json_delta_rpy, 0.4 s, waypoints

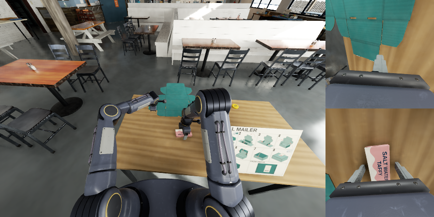R 497 -158 17, 0 0 -100, -100 -5 0, 88. L 721 78 60, 43 4 -90, -90 4 -43, 0. Base. Head 0 46. Camera 55 0 743, 69 0 -72, 0 -100 0

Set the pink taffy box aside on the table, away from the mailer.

{"right": {"position": {"x": -0.1, "y": 0.1, "z": -0.8}, "rotation": {"roll": 0.0, "pitch": 0.1, "yaw": 0.4}, "grip": 0.48}, "base": {"forward": 0.0, "left": 0.2, "turn_left": 0.0}, "head": {"pan": 0.1, "tilt": 0.0}}
